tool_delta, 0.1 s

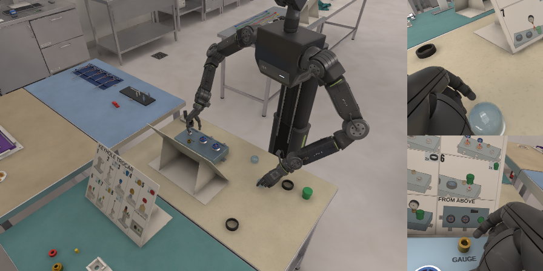R -73 1038 1284, 17 88 -43, -93 0 -37, 32, tips 13 8 104, 13 70 105, 5 37 62, -8 34 55, -18 33 50. L 275 1126 973, -28 90 34, 77 0 63, 41, tips 12 -3 105, 12 -75 105, 6 -37 62, -8 -34 55, -18 -33 50. Base. Camera 1154, -1 64 76, 100 2 0

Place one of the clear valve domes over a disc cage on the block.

R500500500t500500500i500501500m500500500r500500500l500500499 L500500510500500500499t500500500i500500500m500500500r500500499l500500500 B500500500
